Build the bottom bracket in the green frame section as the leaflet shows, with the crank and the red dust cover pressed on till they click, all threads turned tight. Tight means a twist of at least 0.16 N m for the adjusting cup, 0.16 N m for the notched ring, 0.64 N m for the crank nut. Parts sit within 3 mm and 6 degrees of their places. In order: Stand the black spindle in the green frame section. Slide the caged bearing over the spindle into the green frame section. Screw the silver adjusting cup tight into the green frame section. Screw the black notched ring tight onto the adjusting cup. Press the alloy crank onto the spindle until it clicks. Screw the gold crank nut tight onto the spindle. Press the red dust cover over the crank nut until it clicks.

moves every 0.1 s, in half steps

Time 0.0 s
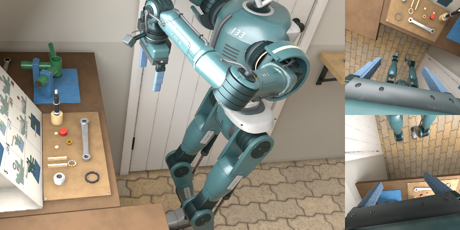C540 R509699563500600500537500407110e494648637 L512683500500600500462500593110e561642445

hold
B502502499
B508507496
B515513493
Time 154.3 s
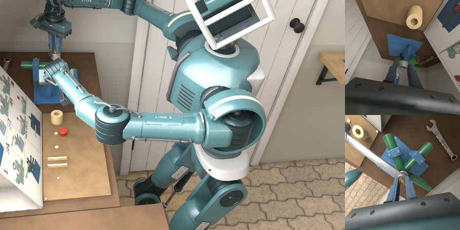C540 R425723580499600500413499550016e489683618 L435728540483571568403500476026e492681444

R503500500499612499500e497496500
R503500500499612499500
R503500500500612497500
R503500500500612497500
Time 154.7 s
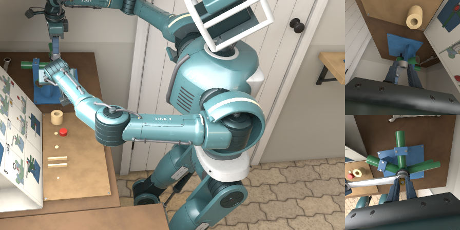C540 R425723580499600500478500597016e488683619 L435728540483571568403500476026e492682444

R503500500500614500500
R503500500500612500500
R503500500499612499500
R504500498500612497500
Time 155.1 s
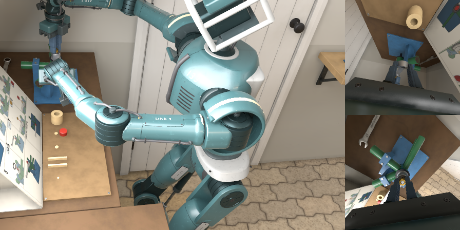C540 R425723580499600500556501583016e489683619 L435728540483571568403500476026e492682444

R503500497500612497500
R503500497499612499500
R503500497500612500500e500494500
R501500499500614500500
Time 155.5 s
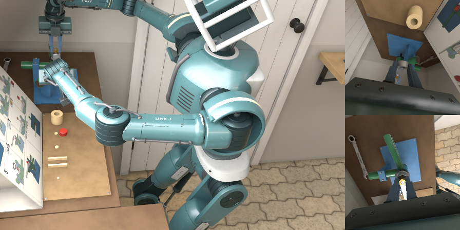C540 R425723580499600500599501514016e489683619 L435728540483571568403500476026e492682444

R501500499499612499500
R501500499499612499500
R501500499499594499500
R501500499499554499500
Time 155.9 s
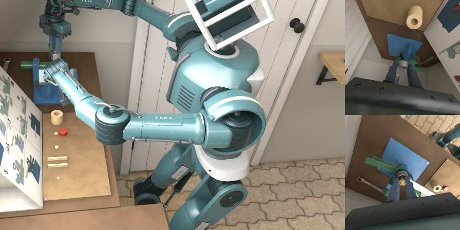C540 R425723580499600500581501441016e489684619 L435728540483571568403500476026e492682444

hold
hold
R501500499499500499511
hold
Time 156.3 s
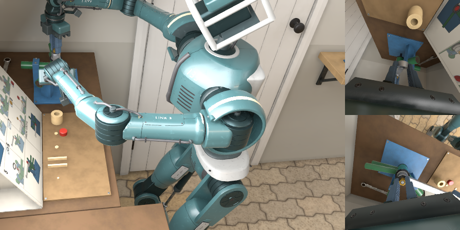C540 R425723580499600500576501435019e489684619 L435728540483571568403500476026e492682444

hold
hold
R500500500500496500500
R500500500500462500500
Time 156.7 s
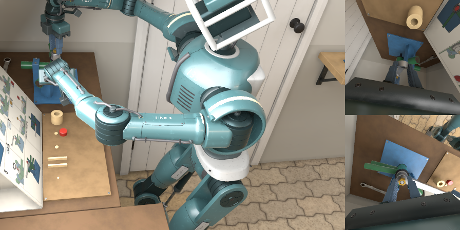C540 R426723580500600500576500435027e489684618 L435728540483571568403500476026e492682444

R500500500500418500500
R500500500500392500500
R500500500500386500500
R500500500500386500500
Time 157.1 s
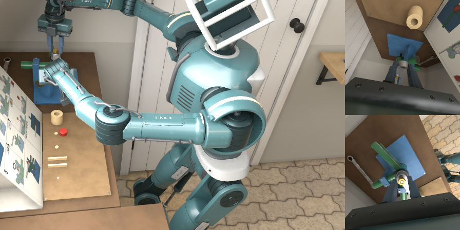C540 R426723580500600500600500500027e489684618 L435728540483571568403500476026e492682444

R500500500500386500500
R500500500500386500500
R500500500500386500500
R500500500500386500500e503494503
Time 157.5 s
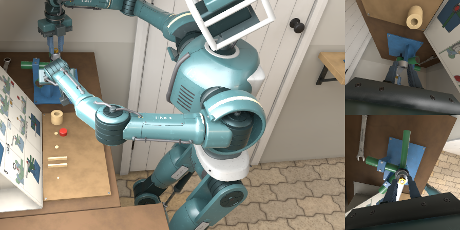C540 R426723580500600500568500574027e488684618 L435728540483571568403500476026e492682444

R500500500500386500500
R499500501500386500500
R500500500499384499500
R500500500499386499500
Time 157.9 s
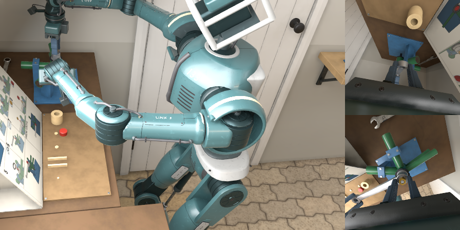C540 R425723580500600500490500600027e488683618 L435728540483571568403500476026e492682444

R500500500500386500500
R500500500500384500500
R500500500499386499500
R500500500499386499500
